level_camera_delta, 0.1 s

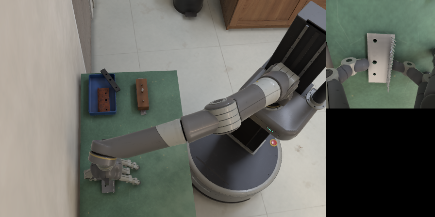R -98 1357 386, 0 100 0, 99 0 10, 41, tips 0 -35 158, 30 112 167, 0 29 161, -30 111 167. Base. Camera 2207, 8 89 45, 100 -8 0

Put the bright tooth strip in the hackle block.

R500498501500500500485t500508496i500494504m500487494r500496503 B500500500
